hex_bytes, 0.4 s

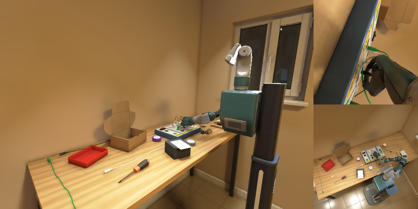R 245 390 1295, -15 45 88, -99 -3 -16, 0, tips 15 38 105, 18 59 108, 6 45 63, -10 43 55, -22 42 51. Base. Camera 453, 0 16 99, 100 -2 0

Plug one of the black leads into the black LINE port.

81E7FD80A800800800FFF800800800800800800800800800800800800800800800800800800
